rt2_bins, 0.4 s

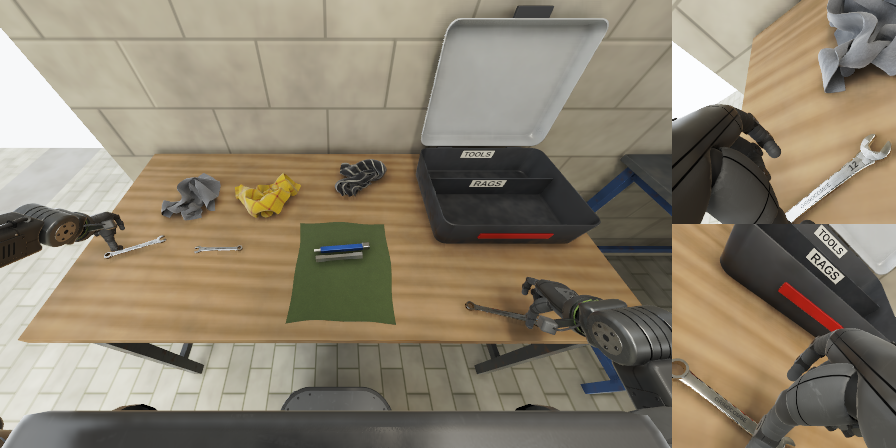R 309 -405 90, 0 -1 -100, 97 -24 0, 37, tips 15 4 103, 13 72 97, 5 36 62, -9 33 56, -18 33 50. L 506 577 64, 0 0 -100, -92 -39 0, 37, tips 12 -4 99, 13 -72 97, 5 -37 63, -8 -34 56, -18 -33 50. Base. Head 0 52. Camera 127 1 611, 62 0 -79, 0 -100 0

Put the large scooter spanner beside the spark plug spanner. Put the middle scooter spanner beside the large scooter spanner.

0 131 127 110 128 128 128 161 128 131 125 129 120 127 128 128 128 128 128 128 128 128 128 131 129 118 130 127 130 203 129 120 126 129 137 127 128 128 128 128 128 128 128 128 128 128 128 128 128 128
